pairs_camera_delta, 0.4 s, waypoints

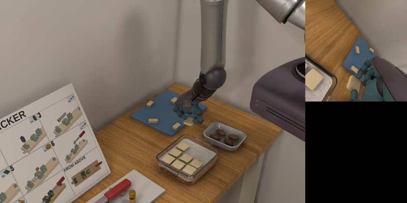R 125 65 1459, 22 77 60, -75 -26 61, 15, tips 17 26 107, 17 67 108, 6 44 68, -10 41 61, -22 40 55. Camera 935, 3 -83 -55

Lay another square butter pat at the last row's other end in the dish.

position x=+29 y=+62 z=-85 rotation rx=-3.4 ry=+0.5 rz=-3.3 grip=-4 thumb thumb_x=+0 thumb_y=+2 thumb_z=-1 index index_x=+0 index_y=-3 index_z=-1 middle middle_x=+0 middle_y=+0 middle_z=+0 ring ring_x=+0 ring_y=+0 ring_z=+0 little little_x=+0 little_y=+0 little_z=+0
